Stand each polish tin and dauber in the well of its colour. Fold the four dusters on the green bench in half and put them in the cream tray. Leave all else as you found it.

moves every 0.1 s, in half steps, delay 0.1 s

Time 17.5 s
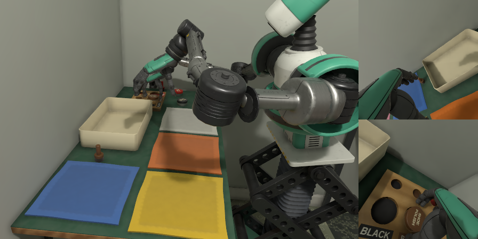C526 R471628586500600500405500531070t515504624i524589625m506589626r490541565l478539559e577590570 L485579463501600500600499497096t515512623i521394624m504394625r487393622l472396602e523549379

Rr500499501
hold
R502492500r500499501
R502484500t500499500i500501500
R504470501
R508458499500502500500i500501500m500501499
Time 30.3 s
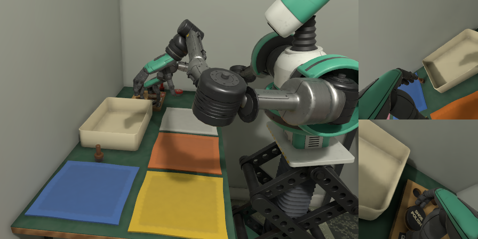C526 R469630567500600500405500532066t515506624i524587626m507588625r490541559l479540553e576593568 L485579463501600500600499497096t515512623i521394624m504394625r487393622l472396602e523549379

Rl500499505
Rr500500504
Ri499501500r500500502l500500503
hold
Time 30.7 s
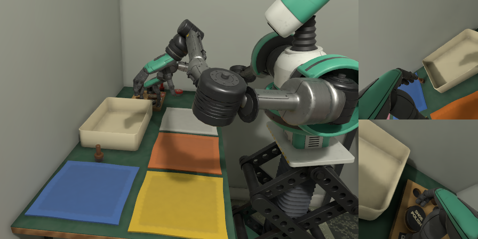C526 R469630567500600500405500532071t515504624i524589626m507589625r490540565l478539559e576593568 L485579463501600500600499497096t515512623i521394624m504394625r487393622l472396602e523549379

Rr500500501
R500498500
R502490500
R502480500m500501500
R504462503498500502500
R507450505
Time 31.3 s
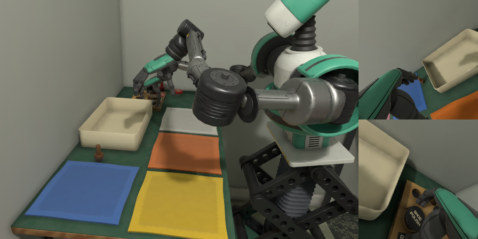C526 R470627567500600500405500532071t515504624i523589626m507589625r490540566l478539559e576592569 L485579463501600500600499497096t515512623i521394624m504394625r487393622l472396602e523549379

R519450523500498500500
R532460541
R544478555
R547492562
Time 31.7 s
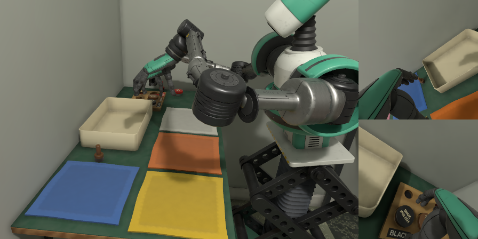C526 R474618573499600500405499531071t515504624i523589626m507590625r490540566l478539559e582587573 L484579463501600500600499497096t515512623i521394624m504394625r487393622l472396602e523549379

R547498564
R547498564498498500500
R547498564
R549500564
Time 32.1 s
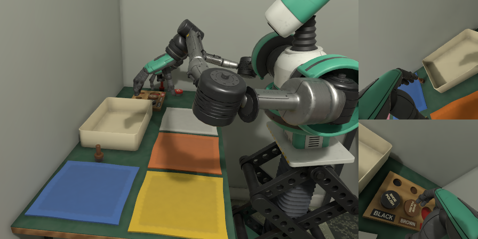C526 R483617586499600499405499530071t515504624i523589626m507590625r490540566l478539559e591583576 L485579463501600500600499497096t515512623i521394624m504394625r487393622l472396602e523549379

R547500564
R547500564500500498500
R547498564500498498500
R547500564
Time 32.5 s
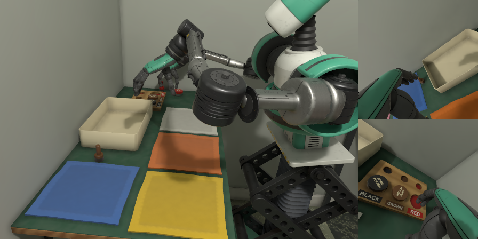C526 R493617599499600499404499530071t515504624i523589626m507590625r490540566l478539559e598586575 L485579463501600500600499497096t515512623i521394624m504394625r487393622l472396602e523549379

R545508561
R544518559500498498500
R533528549
R523536538500498500500
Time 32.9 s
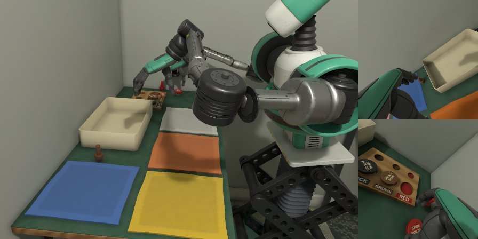C526 R502619612500600499404500528071t515504624i523589626m507590625r490540566l478539559e601588574 L485579463501600500600499497096t515512623i521394624m504394625r487393622l472396602e523549379

R515530524
R508520515
R503508507
hold
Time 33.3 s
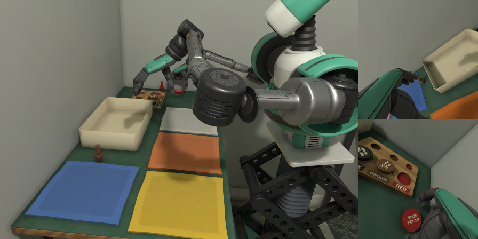C526 R504625617499600499404500528071t515504624i523589626m507590625r490540566l478539559e601589573 L485579463501600500600499497096t515512623i521394624m504394625r487393622l472396602e523549379

hold
R500502500
R500504500
R500508500
R500512500
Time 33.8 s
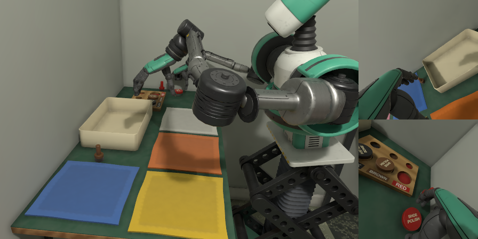C526 R504625617499600499404499528071t515504624i523589626m507590625r490540566l478539559e601590573 L485579463501600500600499497096t515512623i521394624m504394625r487393622l472396602e523549379

R500518502500500498500
R498518502
R498516502
R500516500
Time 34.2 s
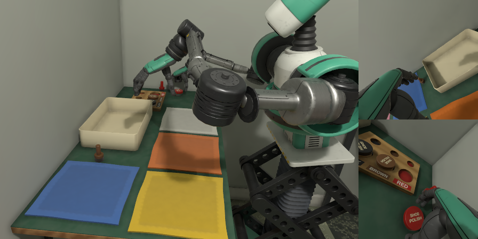C526 R504629617500600500404500528071t515504624i523589626m507590625r490540566l478539559e600590573 L485579463501600500600499497096t515512623i521394624m504394625r487393622l472396602e523549379

R500512500502500500500
R500506500
hold
hold
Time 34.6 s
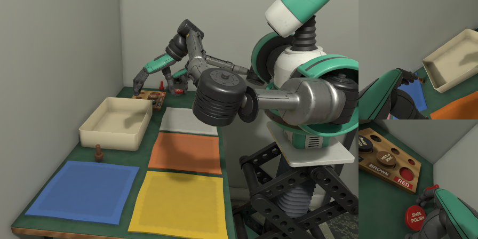C526 R504631617500600500404500528071t515504624i523589626m507590625r490540566l478539559e601591572 L485579463501600500600499497096t515512623i521394624m504394625r487393622l472396602e523549379

hold
Rt500506500i500495500m500494500
Rt500511500i500489500m500489500
Rt499512500i500489500m500488500
Rt499500500i500498500m500497500
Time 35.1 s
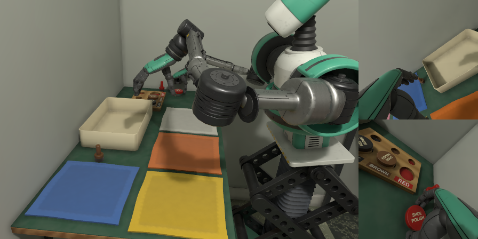C526 R504631617500600500404500528053t515513624i523580626m507580625r490540566l478539559e601591572 L485579463501600500600499497096t515512623i521394624m504394625r487393622l472396602e523549379

Rt500503500i500501500m500499500r500500499
Rt501511499i500497500m500497499r500500497l501501498
Rt501519497i500492499m500492498
Rt500516498m499491498r500500497l501500497
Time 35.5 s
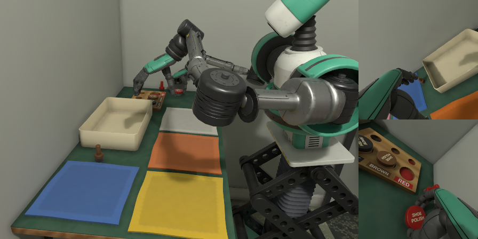C526 R504631617500600500404500528050t515515624i524579625m507580625r490540563l479540557e601591572 L485579463501600500600499497096t515512623i521394624m504394625r487393622l472396602e523549379

Rt500517498i499490499m499488498r500500497l500500498
Rr500500497l500500498
Rt501517497m500489498r500500497l500500498
Rt501518497i500492499m500490498r500500497l500501498
hold
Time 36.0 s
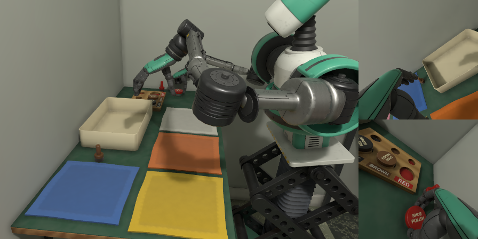C526 R504631617500600500404500528049t515514625i523578625m506579625r490540560l479540554e601591572 L485579463501600500600499497096t515512623i521394624m504394625r487393622l472396602e523549379

R500494500r500501498l500501498
R500488498
R498474498
R497458495r499501499l500501499
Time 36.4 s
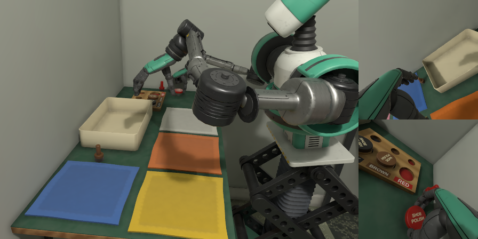C526 R504630617500600500404500528049t515514624i524578625m506579625r491541557l478541552e601590573 L485579463501600500600499497096t515512623i521394624m504394625r487393622l472396602e523549379

R487448492
R472450486498502500500
R453464479r500501499l500500499
R439480477500502500500
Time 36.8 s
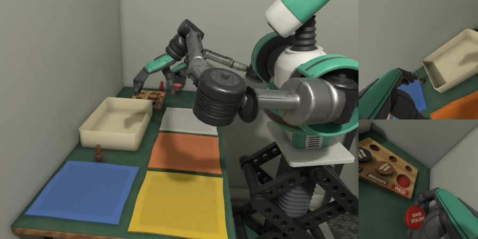C526 R500620615500600500404500528049t515514624i524578625m506579625r490542557l478542551e597586575 L485579463501600500600499497096t515512623i521394624m504394625r487393622l472396602e523549379

R435490476502502500500
R433494476e454470509
R433498474500502502500
R435502476500504502500
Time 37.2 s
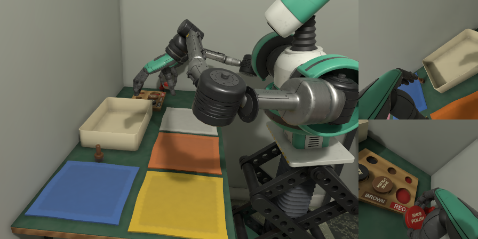C526 R487619610501600500404501529049t515514624i524578625m506579625r490543556l478542551e587580577 L484579463501600499600499497096t515512623i521394624m504394625r487393622l472396602e523549379

R436510478
R444516482
R458518486
R475514492502502500500
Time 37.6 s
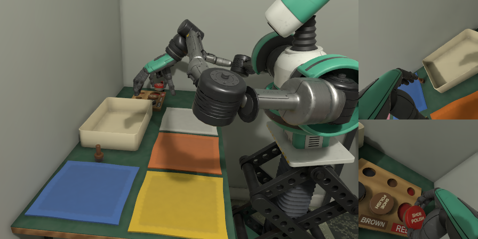C526 R475622606501600499405501531049t515514624i524578625m506579625r490543556l478542551e576583573 L484579463501600499600499497096t515512623i521394624m504394625r487393622l472396602e523549379

R486506496
hold
hold
hold
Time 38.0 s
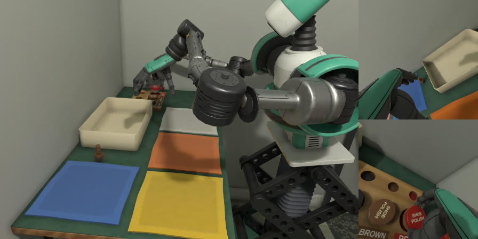C526 R472623605500600500405500532049t515514624i524578625m506579625r490543556l478542551e574584572 L485579463501600500600499497096t515512623i521394624m504394625r487393622l472396602e523549379

hold
hold
R502498500
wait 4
R500500500
R500502500
R498504498500498502500
R498508498
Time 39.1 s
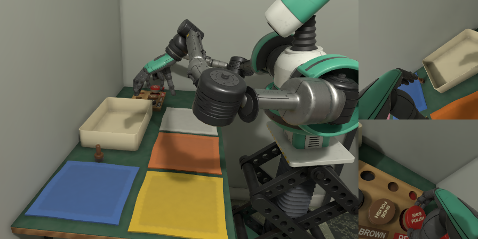C526 R472623605500600500405500532049t515514624i524578625m506579625r490543556l478542551e575584572 L485579463501600500600499497096t515512623i521394624m504394625r487393622l472396602e523549379

R500510498
R502510500
R502508500
R500508500
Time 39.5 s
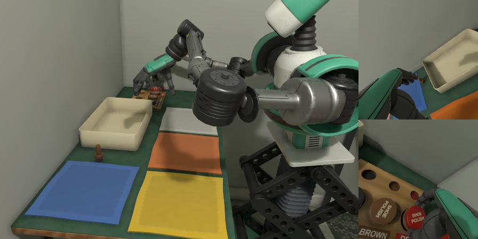C526 R472625605500600500405500531049t515514624i524578625m506579625r490543556l478542551e575585572 L484579463501600500600499497096t515512623i521394624m504394625r487393622l472396602e523549379

R500510500
R500510500
R500510498
R500508498
